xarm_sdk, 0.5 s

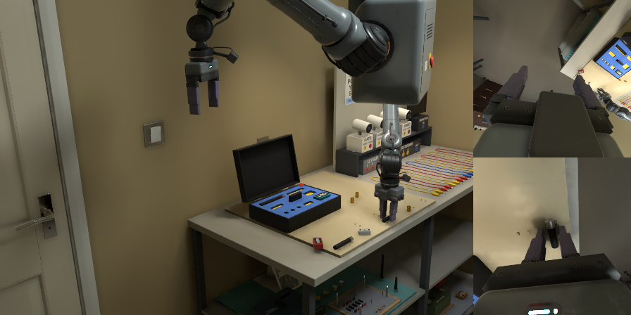R 42 -312 29, 0 0 -100, -92 38 0, 30. L 448 291 545, 0 0 -100, 0 -100 0, 94. Base. Camera -228 1445 803, 43 -85 -29, -90 -44 -4
right.set_servo_cartesian([41.6, -312.4, 29.2, -179.9, 0.0, -112.3])
right.set_gripper_position(267)
left.set_servo_cartesian([448.3, 290.7, 545.0, -180.0, 0.0, 0.0])
left.set_gripper_position(850)
base.move(0.0, 0.0, 0.0)

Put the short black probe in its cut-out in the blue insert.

right.set_servo_cartesian([41.5, -312.3, 29.3, -179.9, -0.1, -112.3])
right.set_gripper_position(68)
base.move(-0.1, -0.2, 0.0)
